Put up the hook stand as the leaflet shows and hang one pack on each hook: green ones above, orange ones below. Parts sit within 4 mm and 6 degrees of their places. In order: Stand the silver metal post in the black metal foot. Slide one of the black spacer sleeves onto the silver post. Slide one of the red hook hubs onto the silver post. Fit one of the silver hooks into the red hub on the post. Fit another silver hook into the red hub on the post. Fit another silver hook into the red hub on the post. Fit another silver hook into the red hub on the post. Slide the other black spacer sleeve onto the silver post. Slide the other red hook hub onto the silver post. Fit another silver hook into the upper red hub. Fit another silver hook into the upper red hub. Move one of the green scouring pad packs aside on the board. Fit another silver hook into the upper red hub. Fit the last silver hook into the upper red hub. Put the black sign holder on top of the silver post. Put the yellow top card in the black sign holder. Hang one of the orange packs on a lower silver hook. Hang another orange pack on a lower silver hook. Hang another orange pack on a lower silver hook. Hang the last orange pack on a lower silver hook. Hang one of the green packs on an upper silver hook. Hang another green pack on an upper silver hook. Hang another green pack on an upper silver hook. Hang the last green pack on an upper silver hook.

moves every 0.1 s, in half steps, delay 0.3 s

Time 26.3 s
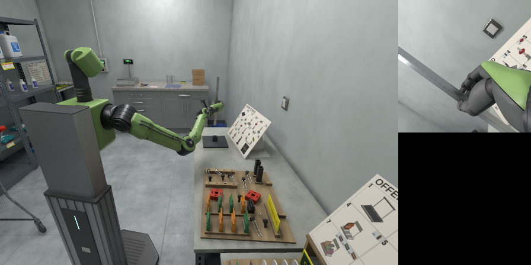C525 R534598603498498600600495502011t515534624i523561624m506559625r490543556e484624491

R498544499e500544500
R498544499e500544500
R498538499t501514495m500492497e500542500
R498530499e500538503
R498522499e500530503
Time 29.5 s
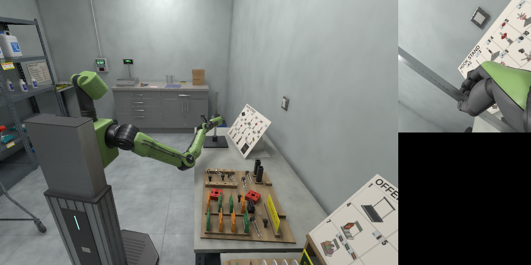C525 R534622603498499600600495502011t515534624i523561624m507559625r490543556e484649492

hold
R497506500e500508500
R497518500e500522500
R500532500e500534500
R500538500e500540500
R498530499e500534500
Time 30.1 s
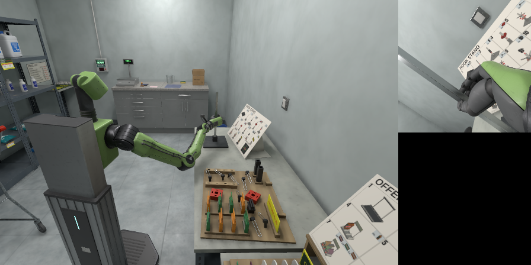C525 R534623603498499600600495502011t515534624i523561624m507559625r490543556e484650492

R498512499
R498500499
hold
hold
hold
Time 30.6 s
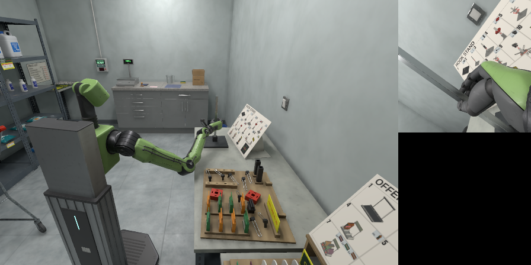C525 R534630603498499600600494502011t515534624i523561624m507559625r490543556e484657492

Rt501511497i500495499m499493497
Rt500504499i500498500m500497499
Rt500499500i500501500m500501500
Rt500498500i500502500m500502500
Rt500497500i500504500m500504500
Rt500497500i500505500m500504500
Rt500494500i500506500m500508500r500498504
Rr500497506
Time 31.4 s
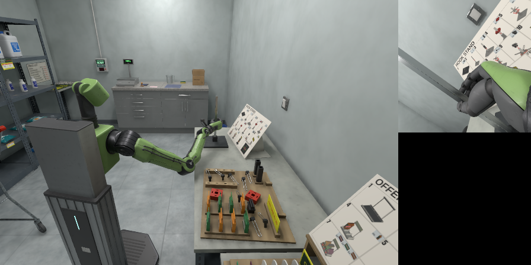C525 R534630603498499600600495502015t515531624i523562625m506561626r490543556e484657492

Rr500498508
Ri500501501
Rr500500504
hold
hold
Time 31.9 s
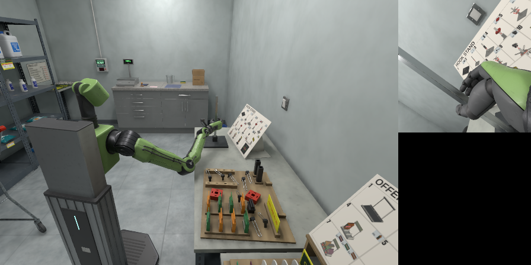C525 R534630603498499600600495502028t515525624i523568625m506569626r490540562e484657492

R501494493r500500501
R500486484
R498478477501500498500
R498472475
R502470470501502498500
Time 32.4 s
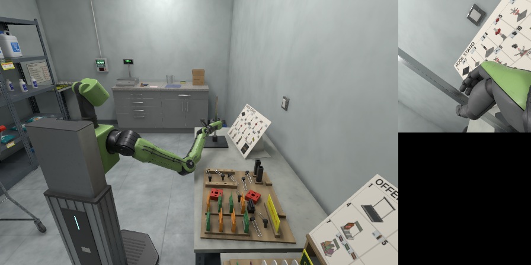C525 R534629602498499600600495501029t515525624i523569626m506569626r490540566e484657491

R501466467
R499472473
R500480482501500498500
R499490492
R500496497
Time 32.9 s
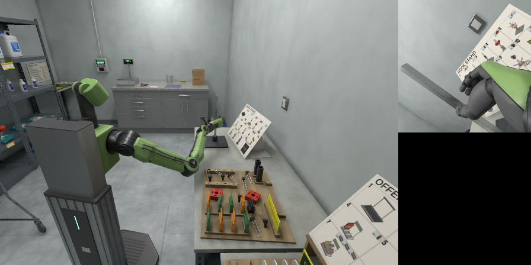C525 R534621595500498600600493500029t515525624i523569626m506569626r490540566e490652483

hold
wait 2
R512506495493506496500t500496501i500503500m500503500
R527512489486510491500t500489501i500510500m500510500
R542516481480514486500t500490500
R552518476476518485500
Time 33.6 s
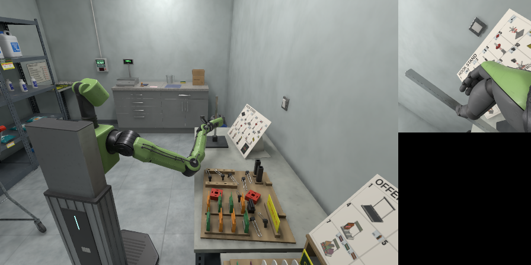C525 R534620593499497600600493500029t515525624i523569626m506569626r490540566e492649479

R553518471473520485500
R551520470472518484500
R551520470472518484500
R551520467470518486500
R551516464470518486500
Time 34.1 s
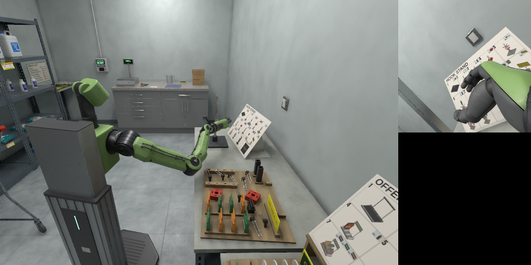C525 R546625587514516598597481489049t514515624i523579626m506579626r490540566e493646477

R550514459469518487500
R550514456471518488500
R549514457471518488500
R549514455469518490500
R547512450469518490500
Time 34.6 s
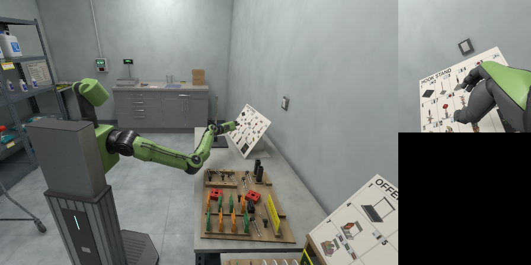C525 R563631575535540585590462481050t515515624i523579626m506579626r490540566e496641474

R547508448468518491500
R545506446468518491500
R545504444467516493500
R543504442467516493500
R540504443467516496500
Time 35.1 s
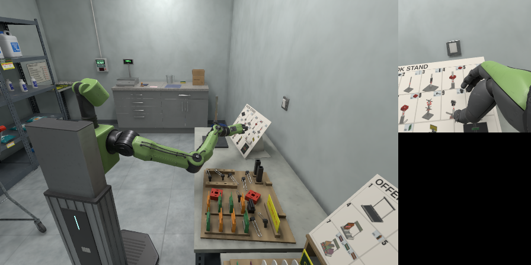C525 R575635563550557566584449480050t515515624i523579626m506579626r490540566e497638473

R537502440467516496500
R534500437466516497500
R533498436467516499500
R528496435467516499500
R525496432466516500500
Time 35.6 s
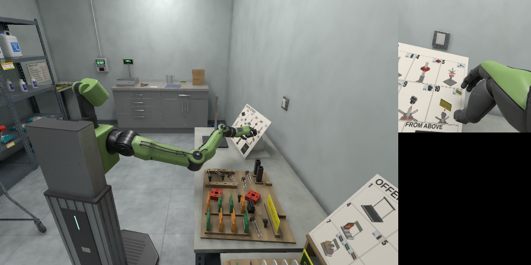C525 R587636546561570537578439485050t515515624i523579626m506579626r490540566e498634471

R525496430466518503500
R524494428468518504500
R521492429468516504500
R518488426466516503500
R514488428466516506500
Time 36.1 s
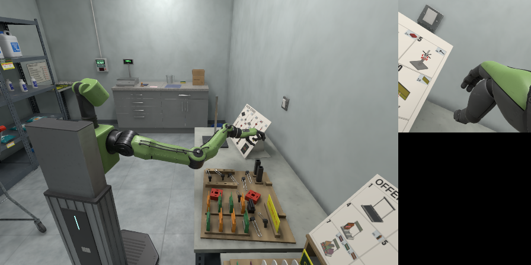C525 R595636527564576504577436493050t515515624i523579626m506579626r490540566e500629469

R511488428467516509500
R509488427468516510500
R507488423468518510500
R505484423470518511500
R500482425470516511500
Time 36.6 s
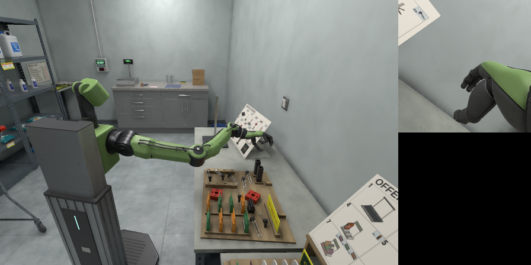C525 R599633506558576471580439501050t515515624i523579626m506579626r490540566e501624467

R496482426470516514500
R495482425472516515500
R492480425473518517500
R488476427472518518500
R484474429472518518500
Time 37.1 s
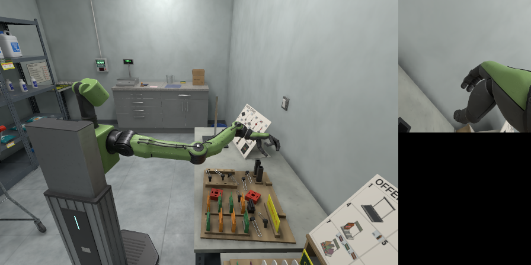C525 R600628484543569442586450505050t515515624i523579626m506579626r490540566e501619465

R481474429473518519500
R478472430476518522500
R477472431478518523500
R473472433478518523500
R472472434478518523500
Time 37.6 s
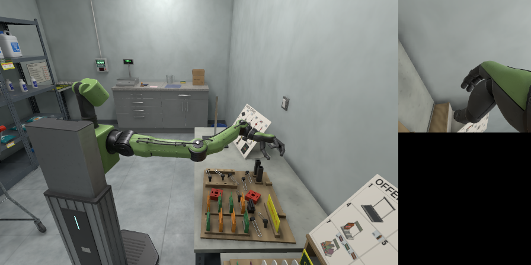C525 R596621464521557420594466501050t515515624i523579626m506579626r490540566e501614463

R469472435478518526500
R468474439483518527500
R472476453488514521500
R480482468491510514500
R490492484
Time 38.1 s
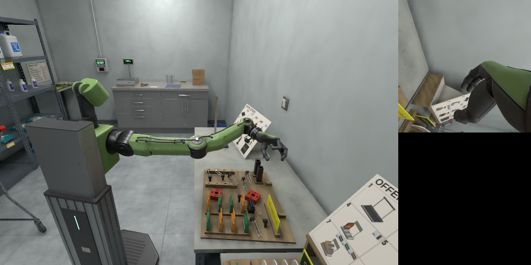C525 R588613445495541409599487489050t515515624i523579626m506579626r490540566e501609461

R495498496499502502500
hold
hold
hold
hold
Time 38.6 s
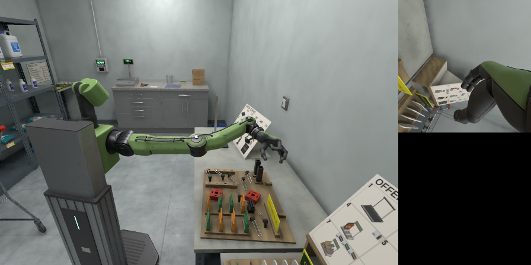C525 R583609438484534407598498482050t515515624i523579626m506579626r490540566e501606460

R500500500
hold
R500500500
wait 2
B504500503
B516500510
B532501520
R501500514 B545501529
B552501532
R498498506499500502500 B551501532
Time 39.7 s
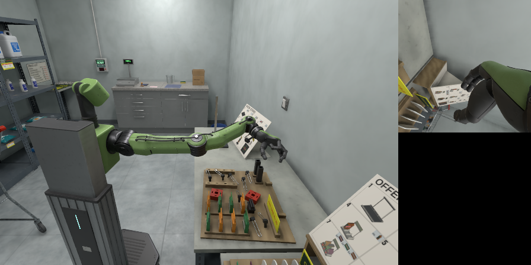C525 R584609442485534407599498483050t515515624i523579626m506579626r490540566e502606464

B543501528
B530501520
R499498492 B514500509
hold
hold
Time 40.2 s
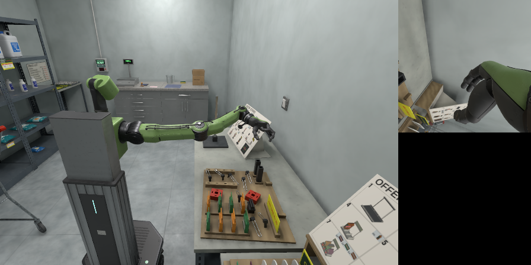C525 R588610492495533406600498494050t515515624i523579626m506579626r490540566e504606503

hold
hold
hold
hold
hold
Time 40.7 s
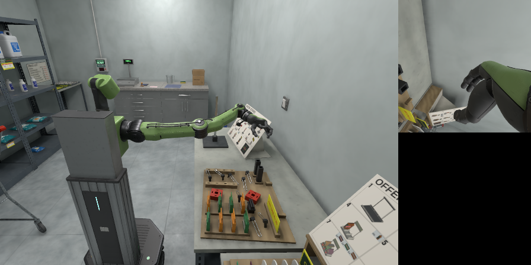C525 R588609498497534406600498496050t515515624i523579626m506579626r490540566e504606508

hold
hold
R502524504
R503550505500502500500
R502576510
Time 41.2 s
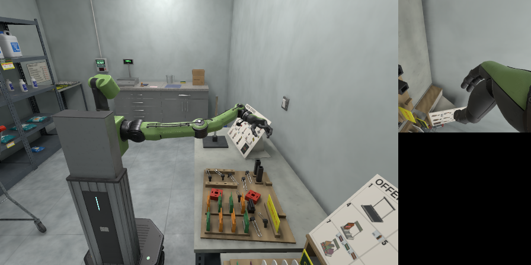C525 R588609498497533406600498496050t515515624i523579626m506579626r490540566e504606508

R499590510499504502500
R499596504
R498592496500504500500
R497572495
R497548495502502501500
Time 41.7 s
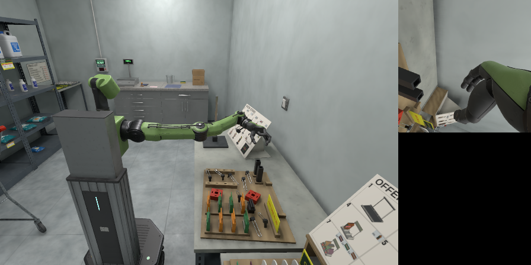C525 R589624500495533406600499494050t515515624i523579626m506579626r490540566e504613511

R497524497
R498506499500500500500
hold
hold
hold
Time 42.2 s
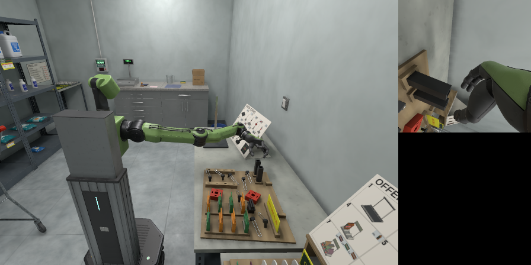C525 R588641499492533406600499491050t515515624i523579626m506579626r490540566e503621512

hold
R499512502
R499524502499498502500
R499536502
R500540500500498500500
R500538497
R500532497501498498500
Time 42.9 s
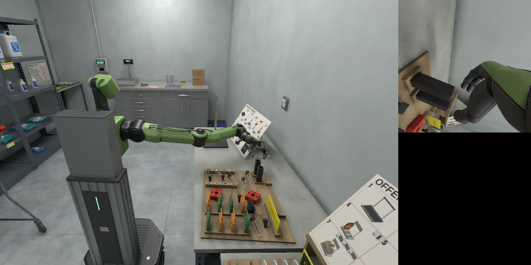C525 R588644499493532406600500492050t515515624i523579626m506579626r490540566e503622512

R500524500
R499518502
R500516500
R500514500
R500508500500500500500e500504500
